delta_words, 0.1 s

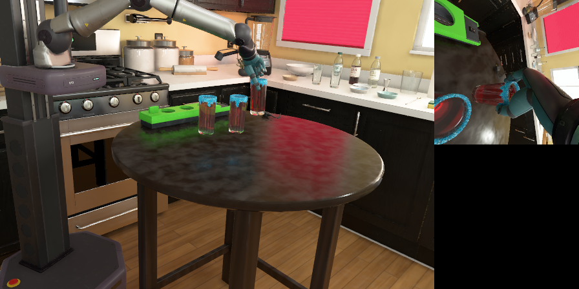R 172 237 1399, 45 89 -4, 8 0 100, 58, tips 16 13 125, 23 90 128, 5 82 126, -10 42 56, -22 42 51. Base. Camera 1308, 2 33 94, 100 -6 0

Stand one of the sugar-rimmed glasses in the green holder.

R left 36 up 30 away 19 ccw 3 close 15t498517498i500500500m500485496r500500500l501500500 B500500500
